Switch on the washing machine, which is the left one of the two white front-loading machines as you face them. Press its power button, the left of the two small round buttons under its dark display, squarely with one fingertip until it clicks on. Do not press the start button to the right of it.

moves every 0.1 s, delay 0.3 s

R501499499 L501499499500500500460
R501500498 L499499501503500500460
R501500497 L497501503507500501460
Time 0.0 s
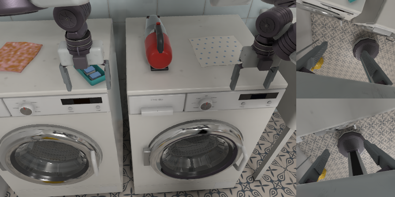C544 R582639405500600500600500507104e629604350 L455625387500600500600500507104e453528334

R502501495 L492503505512500502460
R502501493 L488504508517499502460
R502501492 L486503511520499502460
R501502492 L485502512522500502460
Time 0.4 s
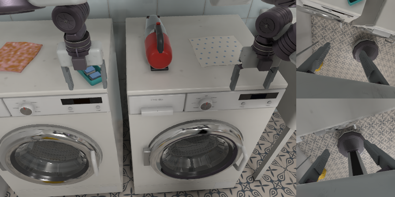C544 R582640404500600500600500507104e630604350 L453626388499600508600500507079e452526330

R501502492 L485502512522500502460
R501502492 L485502512522500502464
R502502492 L484502512522499502500
R502502492 L484501511522499502500
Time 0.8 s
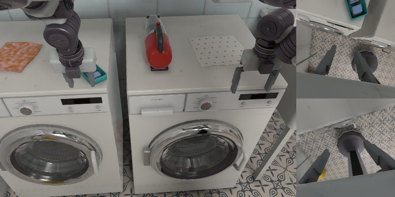C544 R583641401500600500600500507104e631605348 L447628393496594533600501508043e452519322

R501502492 L484501511522499502500
R501502492 L484500511523500502500
R501502492 L485500510523500503500
R502502492 L485500509523500503500
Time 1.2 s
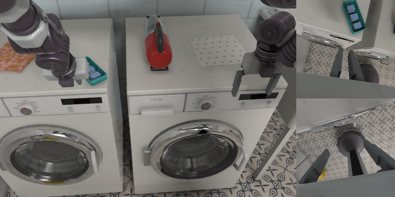C544 R583642398500600500600500507104e632605346 L441629398494581558600501510016e452519319

R502502492 L485500510522499503500
R502502492 L485500510522499502500
R501502492 L485499509522499502500
R501502492 L486499508522500502500
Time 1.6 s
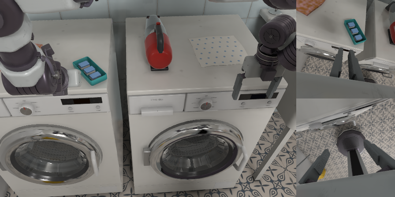C544 R583643395500600500600500507104e634606344 L434630402491561579599501510016e452529322

R501502492 L486498508522500503500
R502501493 L488498508521500503500
R502501494 L490498507519499502500
R502501495 L494498504514499501500
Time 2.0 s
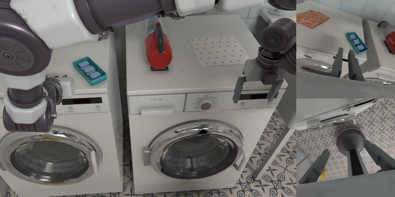C544 R583644393500600500600500507104e635606342 L428630406490537593599501511016e457548325

R501501496 L498497503510499501500e533550503
R501500497 L498496504508499502500e533543504
R501500497 L497499500507499501500e534540507
L494500497506498501500
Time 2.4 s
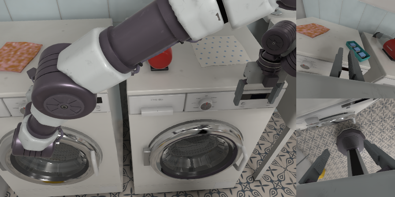C544 R583644391500600500600500507104e636606341 L425629408490518598599500511016e469570326

R501500497 L495500496507498501500
R501500497 L495498500509499501500
R501501496 L497497500510500500500
L499494501507500500500
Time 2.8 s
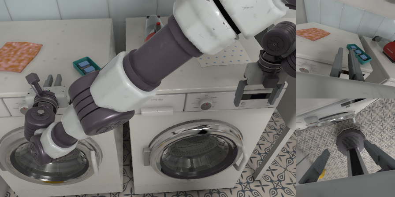C544 R583644390500600500600500507104e636606340 L423630408488509599599501512016e480583329

hold
hold
hold
hold
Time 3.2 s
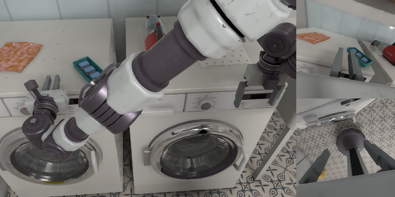C544 R583645390500600500600500507104e636606340 L422629409488500599599500512016e483585333

L501498499
hold
R502499499
hold
R502499499
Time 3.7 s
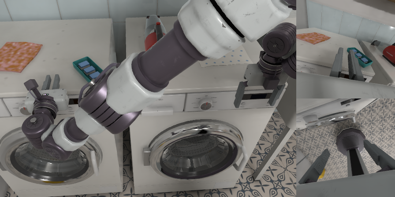C544 R583645390500600500600500507104e636606340 L421629409488500599599500512016e482585333

hold
hold
hold
R501501499 L502500499
R501506499e499506501 L502504499e500506501
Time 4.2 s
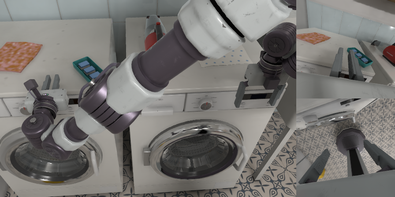C544 R584644390500600500600500507104e637606340 L421629409488500599599500512016e482585333

R501512499e499513501 L502510499e500513501
R501519499e499520501 L501517499e500520501
R501523499e499523500 L501523499e500522503
R501527499e500524500 L501527500e501524505
R501527500e500524500 L502526500e501524504
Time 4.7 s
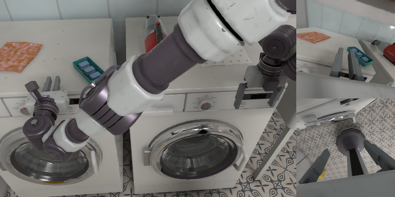C544 R584648389500600500600500507104e637611340 L422633408488500599599500512016e483589333

R501525500e500523501 L502523499e500523502
R501523499e499523501 L502521499e500523501
R501523499e499523501 L501521499e500523501
R501523499e499523501 L501522499e500523501
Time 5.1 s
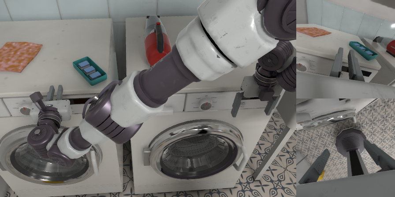C544 R584658390500600500600500507104e637620339 L421643409488500599599500512016e483598334

R501522499e499523501 L501521499e500523500
R501521499e499523501 L502521499e500523500
R501522499e499523501 L502521499e500523500
R501522499e499523501 L502521499e500523500
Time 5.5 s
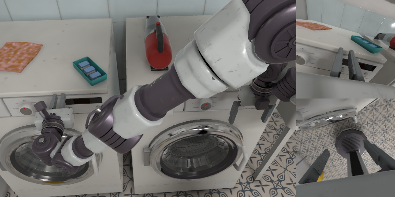C544 R584668389500600500600500507104e637629339 L421652409488500599599500512016e483607334

R500523499e499523501 L501521499e500523501
R500523500e499523501 L501521499e500523501
R501523500e499523501 L501521499e500523501
R501522500e499523501 L502521499e500523501
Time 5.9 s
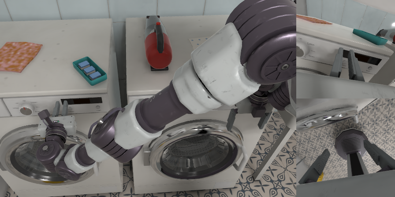C544 R584676389500600500600500507104e637638339 L422661409488500599599500512016e483616334

R501521499e499523501 L502520499e500523500
R501517499e498523502 L502516499e499523496
R501511499e498518502 L501510499e498517495
hold
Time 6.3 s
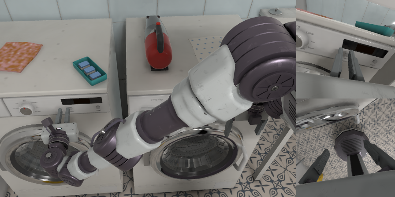C544 R584685390500600500600500507104e637647339 L421670409488500599599500512016e483625334

hold
hold
hold
hold
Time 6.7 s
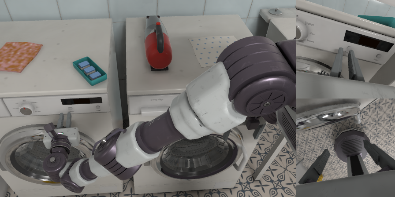C544 R584689389500600500600500507104e636651340 L421674409488500599599500512016e482630333

hold
L502498501
L502499503
L502499504
L502499504
L502499504
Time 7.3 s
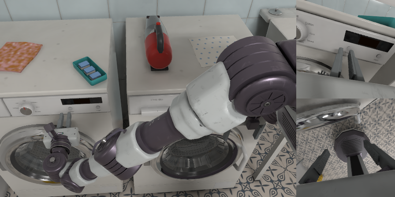C544 R584689389500600500600500507104e637651340 L421674409488500599599500512016e482630333

L501499505
L501498505
L501498505
L502498505
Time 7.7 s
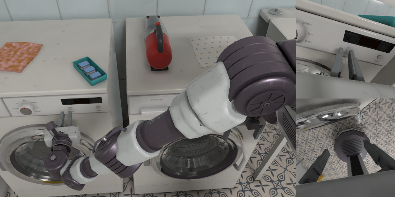C544 R584689389500600500600500507104e637651340 L422674411488500599599500512016e482629335

L501498505
L502499504
L501499504
L501499504e499499500
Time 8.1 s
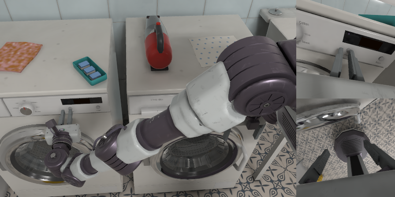C544 R584689389500600500600500507104e637651340 L422674413488500599599500512016e482629336

L501498504e498499498
L501498504e498499498
L501497504e499499502
L501497504e500499505
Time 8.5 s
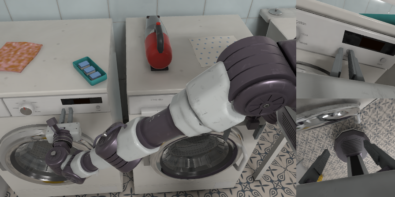C544 R584689389500600500600500507104e637651340 L421675415488500599599500512016e482629337

L501498499e501500501
hold
hold
hold
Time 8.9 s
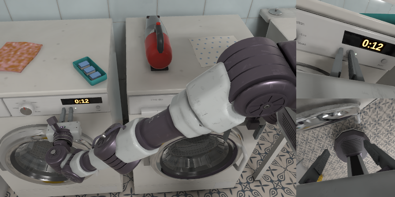C544 R584689389500600500600500507104e636652340 L421675416488500599599500512016e482629337

hold
hold
L503497490
L504497480501500500540
L505498466501500500540
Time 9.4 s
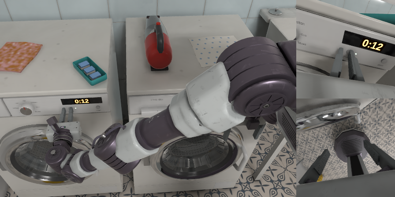C544 R584689389500600500600500507104e636652340 L421675416488500599599500512016e482629336

L506498460501500500540
L507498457500500500540
L507498460500500500540
L506498468500500501540
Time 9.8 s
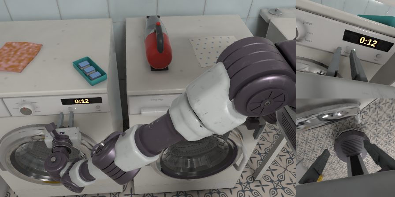C544 R584689389500600500600500507104e636652340 L423675405488500599599500512034e482630326

L504498477501500501540
L503498487501500500540
L503498495500500500534
L502498499500500500500
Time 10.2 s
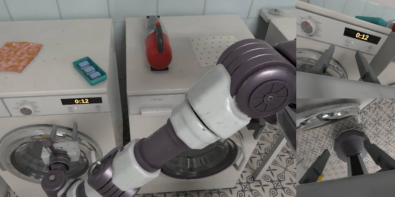C544 R584689389500600500600500507104e636652340 L424675392488500599599500512070e482629316

hold
hold
hold
hold
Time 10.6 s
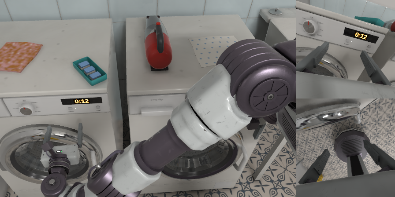C544 R584689389500600500600500507104e636652340 L425675391488500599599500512104e482629315

hold
L502497498
L503497498
hold
L502498500
L501498500
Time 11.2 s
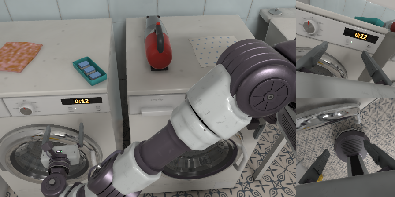C544 R584689389500600500600500507104e636652340 L425674391488500599599500512104e482629314

hold
hold
hold
hold
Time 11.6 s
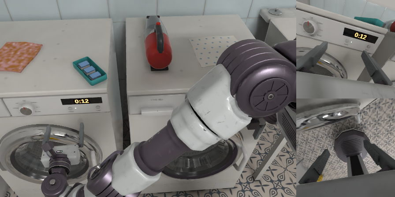C544 R584689389500600500600500507104e636652340 L425674391488500599599500512104e482629314

hold
hold
hold
hold
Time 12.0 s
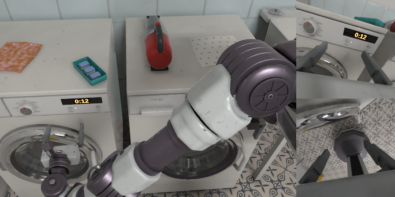C544 R584689389500600500600500507104e636652340 L425674391488500599599500512104e482629314

hold
hold
hold
hold
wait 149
done
